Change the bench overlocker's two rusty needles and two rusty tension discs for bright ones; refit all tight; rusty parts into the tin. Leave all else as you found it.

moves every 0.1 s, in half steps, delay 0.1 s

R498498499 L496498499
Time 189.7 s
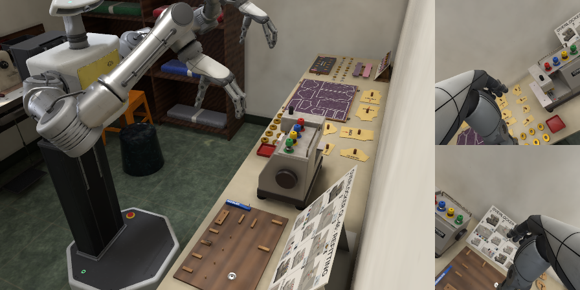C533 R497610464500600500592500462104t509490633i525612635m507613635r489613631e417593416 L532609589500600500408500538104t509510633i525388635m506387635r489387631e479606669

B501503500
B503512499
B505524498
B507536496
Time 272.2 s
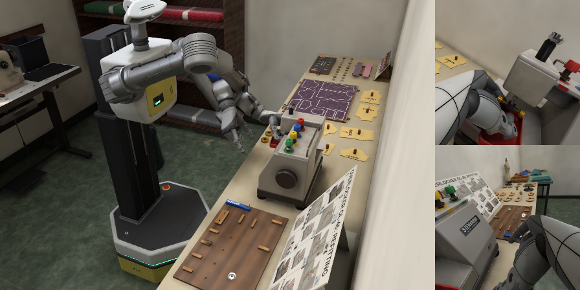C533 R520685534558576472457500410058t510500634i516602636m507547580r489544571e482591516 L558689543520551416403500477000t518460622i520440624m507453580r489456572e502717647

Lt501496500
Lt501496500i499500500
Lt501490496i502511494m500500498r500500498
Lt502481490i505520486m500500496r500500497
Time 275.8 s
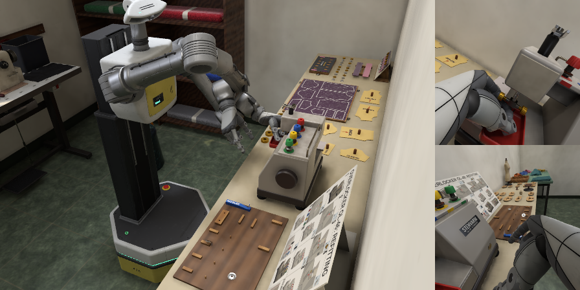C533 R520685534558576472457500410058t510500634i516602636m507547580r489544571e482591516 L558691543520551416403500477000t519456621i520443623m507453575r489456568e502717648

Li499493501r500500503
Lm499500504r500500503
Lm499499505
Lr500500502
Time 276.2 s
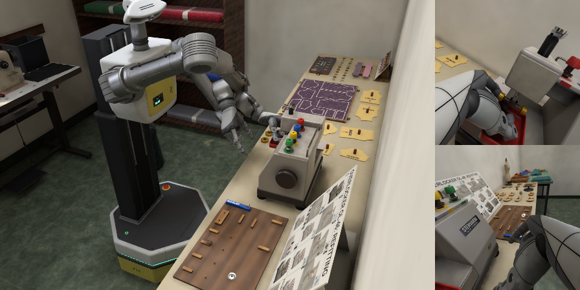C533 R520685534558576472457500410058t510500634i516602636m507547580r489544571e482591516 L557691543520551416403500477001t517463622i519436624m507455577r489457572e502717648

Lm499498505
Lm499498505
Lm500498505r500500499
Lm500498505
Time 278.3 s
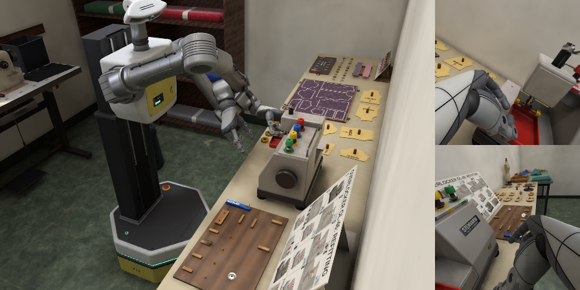C533 R520685534558576472457500410058t510500634i516602636m507547580r489544571e482591516 L557688555514552416401500483003t517463622i519436624m507453581r489457571e505716662

L540474547500538500500
L539474545502538499500
L539472543502538499500
L539472543502538499500
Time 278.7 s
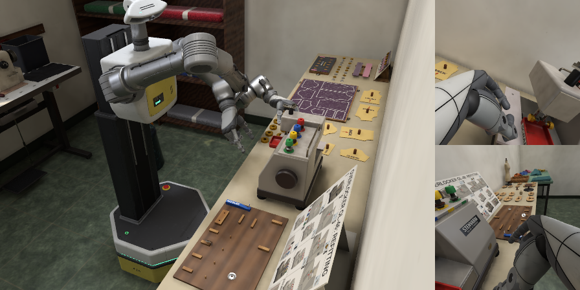C533 R520685534558576472457500410058t510500634i516602636m507547580r489544571e482591516 L565683564490552415401500511003t517463622i519436624m507453581r489457571e517703682

L539474543502538499500
L539474543502536499500
L534474541500532500500
L521480525500520500500
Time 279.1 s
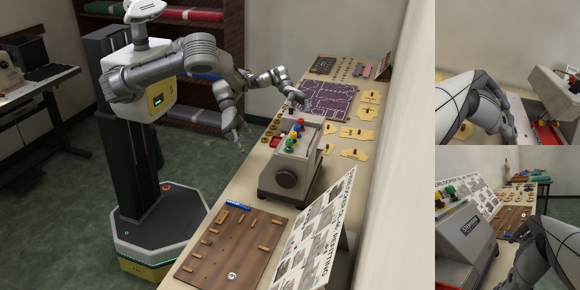C533 R520685534558576472457500410058t510500634i516602636m507547580r489544571e482591516 L573679573468553422407500538003t517463622i519436624m507453581r489457571e525684696

L507490511
hold
hold
hold
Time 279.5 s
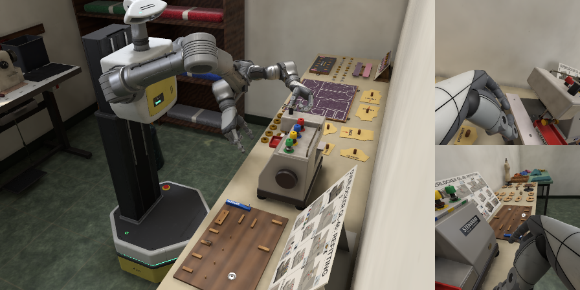C533 R520685534558576472457500410058t510500634i516602636m507547580r489544571e482591516 L574677576463553424410500543003t517463622i519436624m507453581r489457571e526681698

Lt499504503i498494504
Lt496516510i497479511
Lt493534512i497463511
Lt493540507i499460505
Lt494533501
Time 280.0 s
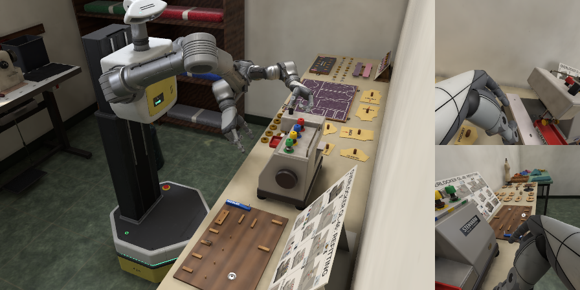C533 R520685534558576472457500410058t510500634i516602636m507547580r489544571e482591516 L574677576463553424410500543039t513485634i516407636m506453581r489457571e526681698

Li501488498
hold
hold
hold
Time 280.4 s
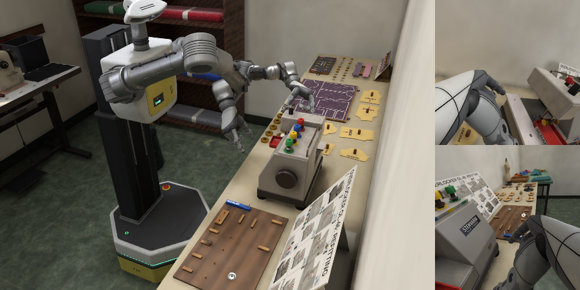C533 R520685534558576472457500410058t510500634i516602636m507547580r489544571e482591516 L574677576463553424410500543074t509510633i517388634m506453581r489457571e526681698

hold
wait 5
R520496519t500499500i500501500 Lt501496501i500506501
R543492542 Lt501493501i500510501
R555488558 Lt502490501i500512501
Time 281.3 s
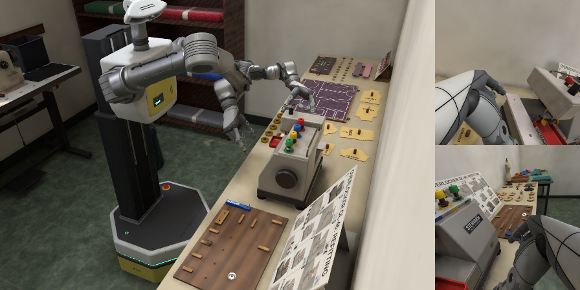C533 R525684538558577472457500410059t510500634i516603636m507547580r489544571e484592520 L574677576463553424410500543067t509507634i517394635m506453581r489457571e526681698

R558488561 Lt502489500i500511500
R555490556 Lt502490500i500510500
R546490548 Lt502490500i500511500
R526492528 Lt502490500i500511500
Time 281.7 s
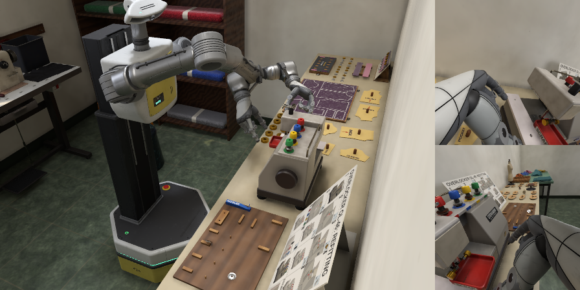C533 R537682551558577472457499410060t510499634i516603636m507547580r489544571e488595530 L574677576463553424410500543048t511494634i517408635m506453581r489457571e526681698

Lt502490500i500511500
Lt502490500i500511500
Lt502490500i500511500
Lt501492500i499511500
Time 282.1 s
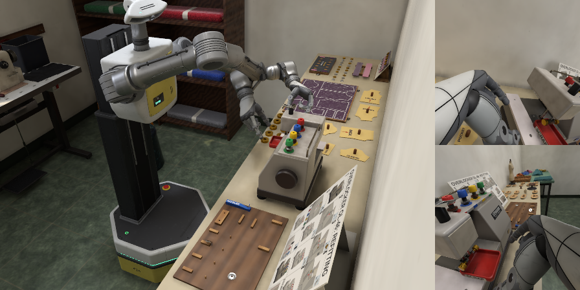C533 R538682552558577472457500410060t510499634i516603636m507547580r489544571e489595531 L574677576463553424410500543029t513482634i517421635m507453581r489457571e526681698

Lt501493500i500511500
Lt501492500i499505500
Lt501491500i500504500
Lt500497499i501506498m500500499
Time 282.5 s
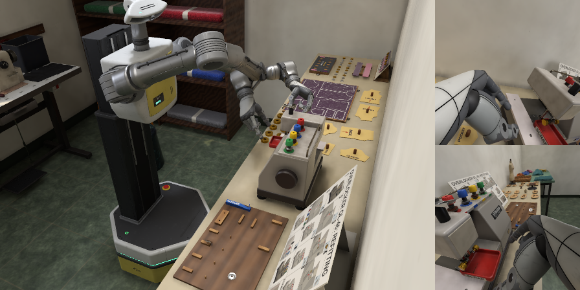C533 R538682552558576472457500410060t510499634i516603636m507547580r489544571e489595531 L574677576463553424410500543015t515472634i516430636m507453581r489457571e526681698

Lt501483495i503521493m500500497r500499497
Lt500499500i500501500m500501500r500499500
Lt500500501i499494502m500500501r500500501
R499502498 Lt499505502i499491503r500501502
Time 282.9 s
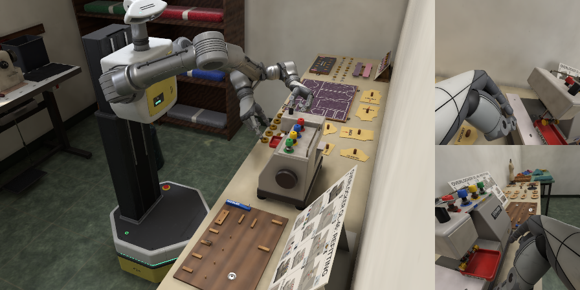C533 R538682552558576472457500410060t510499634i516603636m507547580r489544571e489595531 L574677576463553424410500543005t516466633i517437634m507453580r489456571e526681698

R509514487500498500500 Lt501486496i502513495m500500498r500500498
R521526478500494500500 Lt500500501i500498500m500500499r500500499
R523528477500494500500 Lt500501501r501500500
R520526482 Li498489503m500500501r500500501
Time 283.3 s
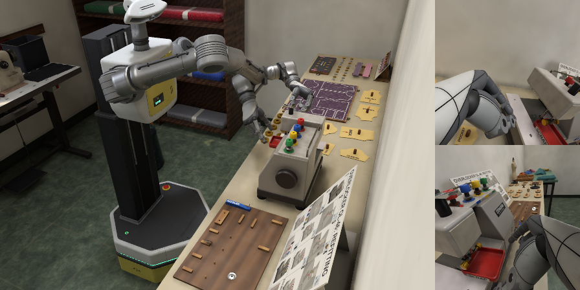C533 R542687548559577474460500408060t510499634i516603636m507547580r489544571e490598530 L574677576463553424410500543003t516464634i517436634m507453579r489457570e526681698

R517524487 Lr500500501
R514522490
R507512496
R501502498
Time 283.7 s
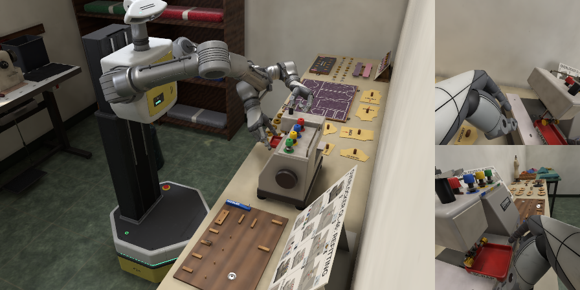C533 R546692546559577474460500408060t510499634i516603636m507547580r489544571e491602530 L574677576463553424410500543007t516466634i517433635m507453580r489457571e526681698

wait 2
Rt500502500i500499500
Rt501505500i500496500
hold
Rt501505500i500496500
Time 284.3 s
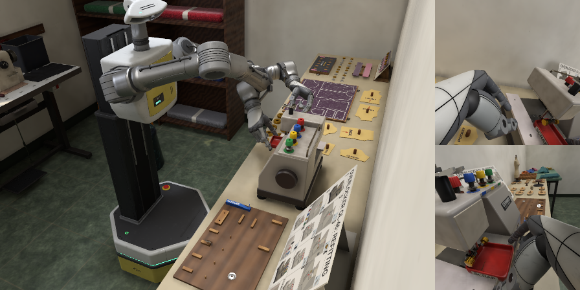C533 R546691546559577474460500408053t511504634i516599636m507547580r489544571e491602529 L574677576463553424410500543007t516466634i517433635m507453580r489457571e526681698

Rt501505500i500496500
Rt501505500i500496500
Rt501505500i500496500
Rt501504500i500496500
Rt501504500i500496500
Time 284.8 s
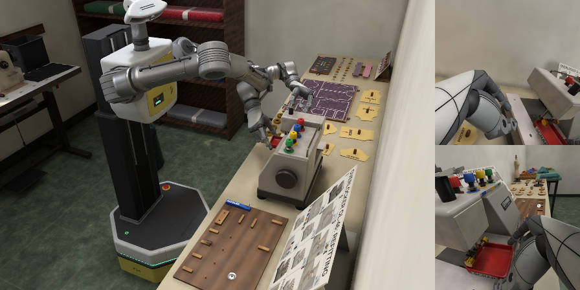C533 R546691546559577474460500408045t512509634i516594636m507547580r489544571e491602529 L574677576463553424410500543007t516466634i517433635m507453580r489457571e526681698

Rt501504500i500496500
Rt501504500i500496500
Rt500501500i500498500
Rt500508500i501492500m500500498r500500498
Rt500515499i501485499m500500496r500500497
Rt501517499i502483499r500500497
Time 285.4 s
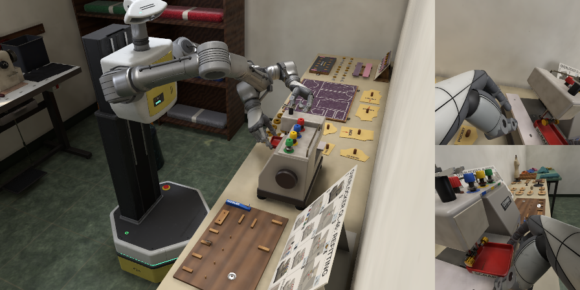C533 R546691546559577474460500408040t512512634i516591636m507547579r489544570e491602529 L574677576463553424410500543007t516466634i517433635m507453580r489457571e526681698

Rt501517498i501483498m500500497r500500497
Rt500517498i501483498m500500497r500500497
Rt501517498m500500497r500500497
Rt501517498m500500497r500500497
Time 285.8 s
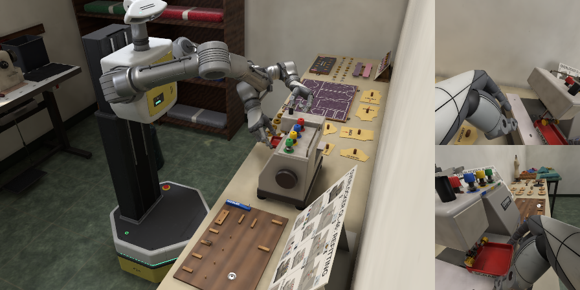C533 R546691546559577474460500408039t512513634i516590635m507547574r489544566e491602529 L574677576463553424410500543007t516466634i517433635m507453580r489457571e526681698

Rm500500497r500498498
Rr500497499
Rr500497499
hold
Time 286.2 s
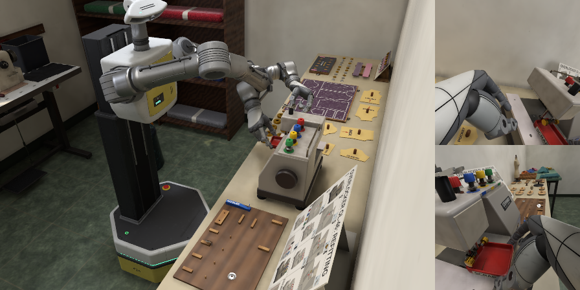C533 R546691546559577474460500408039t512513634i516590635m507547571r489541564e491602529 L574677576463553424410500543007t516466634i517433635m507453580r489457571e526681698

hold
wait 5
R485494504
R470488512
R454488521
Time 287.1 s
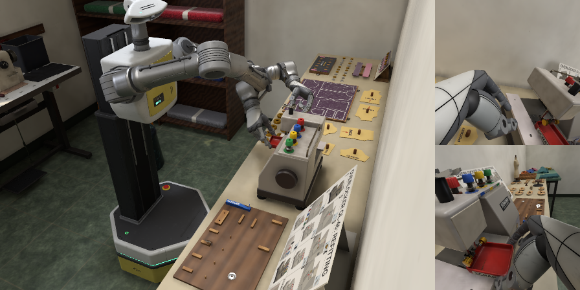C533 R543691547559577474460500408039t512513634i516590635m507547571r489540563e491601530 L574677576463553424410500543007t516466634i517433635m507453580r489457571e526681698

R443494526500498500500
R439496527
R441498526500496500500e500490516
R455506525500484500500
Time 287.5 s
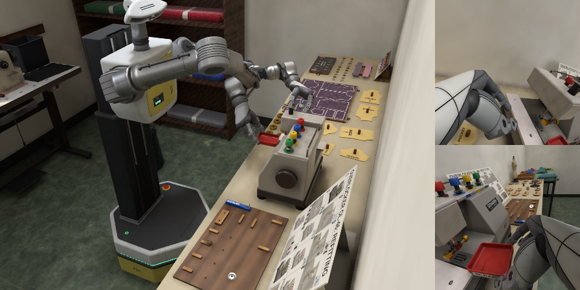C533 R531690553560576476462500407039t512513634i516590635m507547571r489540563e490598532 L574677576463553424410500543007t516466634i517433635m507453580r489457571e526681698

R474512518500470500500
R491516511500464500500
R502516506500462500500
R505516505500462500500
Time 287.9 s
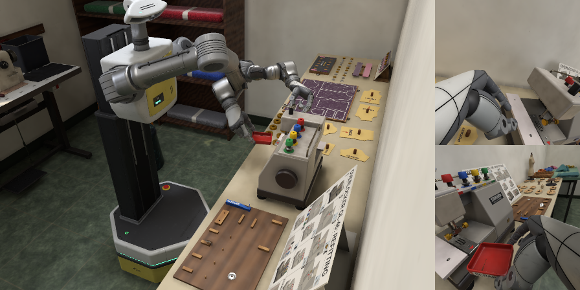C533 R529693557564576491487500401039t512513634i516590635m507547571r489540563e490597532 L574677576463553424410500543007t516466634i517433635m507453580r489457571e526681698

R505516505500462500500
R505518505501462502500
R507518502500462500500
R507516502500464500500
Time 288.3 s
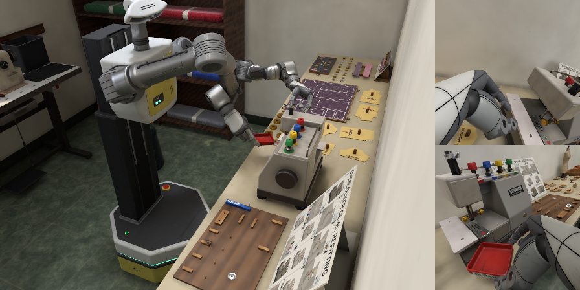C533 R531698559564577510516500401039t512513634i516590635m507547571r489540563e488596528 L574677576463553424410500543007t516466634i517433635m507453580r489457571e526681698

R507516504500464500500
R507516504500462500500
R507516504502462499500e491498475
R507516504502462499500
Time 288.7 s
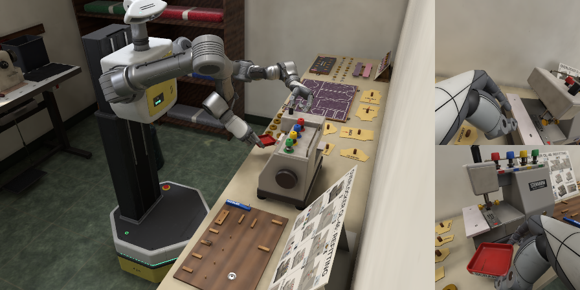C533 R533702561558577527543500410039t512513634i516590635m507547571r489540563e487596523 L574677576463553424410500543007t516466634i517433635m507453580r489457571e526681698

R509514504500462500500
R509516504500462500500
R509516504500462500500
R509516504502462499500e490508472
